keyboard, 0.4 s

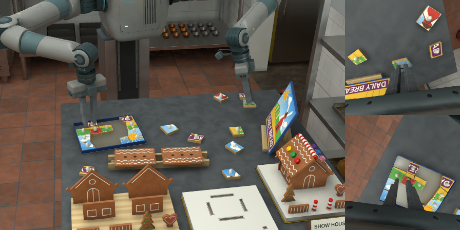R -271 984 1562, 0 100 0, 83 0 56, 22. L 331 978 1748, 27 96 -5, 18 0 98, 11. Base. Camera 1048, 2 52 85, 100 -3 0

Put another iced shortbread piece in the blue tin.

R> a44 r7 s31 L> a108 s43 q42 x3
